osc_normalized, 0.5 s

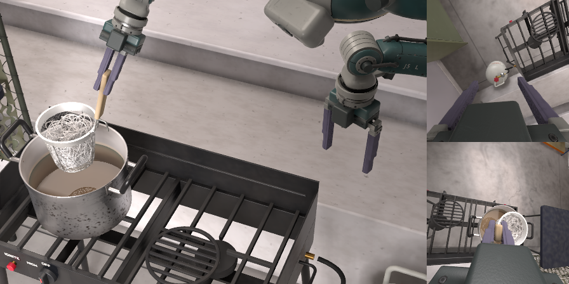R 521 -221 438, 51 -9 -85, 35 -88 31, 11. L 349 282 452, 0 0 -100, 0 -100 0, 80. Camera 1159 787 1375, -50 -53 -69, -71 71 -3

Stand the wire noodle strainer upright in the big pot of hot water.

[0.020, -0.134, -0.619, 0.000, 0.000, 0.000, 1.00, 0.000, 0.000, 0.000, 0.000, 0.000, 0.000, -1.00]
